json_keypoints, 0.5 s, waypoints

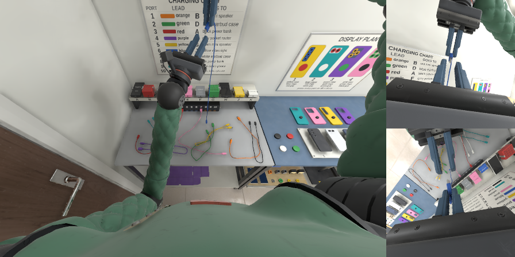R 649 -152 1395, -1 1 -100, 63 77 0, 8. L 608 -119 1358, 68 -57 46, -64 -77 0, 20. Base. Head -9 54. Camera 134 -16 1549, 57 -9 -82, -16 -99 0
{"right": {"points": [649.5, -153.6, 1515.4, 639.9, -163.2, 1395.3, 657.7, -141.6, 1395.5]}, "left": {"points": [526.3, -50.7, 1302.3, 595.6, -134.1, 1357.5, 621.1, -103.3, 1357.7]}, "base": [0.0, 0.0, 0.000], "head": [-0.164, 0.948]}

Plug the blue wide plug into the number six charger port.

{"right": {"points": [649.6, -153.7, 1515.3, 642.6, -160.3, 1395.3, 655.3, -144.8, 1395.4]}, "left": {"points": [549.2, -71.2, 1316.4, 618.8, -153.6, 1372.6, 644.0, -122.6, 1372.7]}}
